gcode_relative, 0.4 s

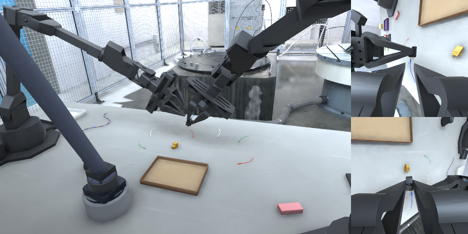R 290 -60 939, -8 57 -81, -15 80 58, 11. L 307 -25 953, 7 -82 -57, -11 57 -82, 15. Camera -251 -371 1240, 75 51 -42, 53 -84 -7

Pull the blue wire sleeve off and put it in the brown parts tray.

T1 G91 G1 X0.3 Y0.3 Z0.3 A0.0 B0.0 C0.0 S0.9
T2 G91 G1 X3.9 Y-15.7 Z-14.7 A-1.8 B-0.5 C0.2 S14.6
